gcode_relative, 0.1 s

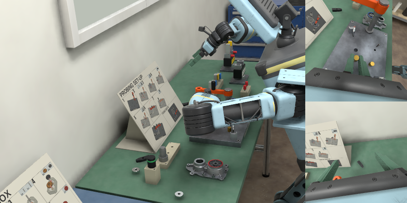R 552 -288 251, 73 10 -68, 13 -99 0, 110. L 382 13 84, 10 -71 -69, -99 -14 0, 14. Base. Camera 2 1559 902, 36 -84 -41, -93 -36 -8

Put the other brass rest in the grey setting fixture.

T2 G91 G1 X-11.1 Y-13.5 Z-1.0 A0.1 B0.2 C-3.8 S6.4
